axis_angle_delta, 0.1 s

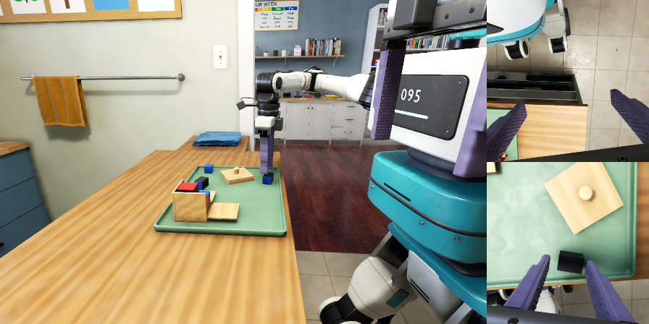R 347 -321 63, 1 1 -100, -40 -92 -1, 54. L 262 172 269, 0 0 -100, 0 100 0, 128. Base. Camera 493 442 350, -9 -94 -33, -100 10 -1

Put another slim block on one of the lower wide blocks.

right position: -0.5 -0.4 -0.2; rotation: -0.05 0.60 -0.80 0.8
left position: 0.0 0.0 0.0; rotation: 0.75 -0.65 -0.09 0.1
base: 0.0 0.0 0.0
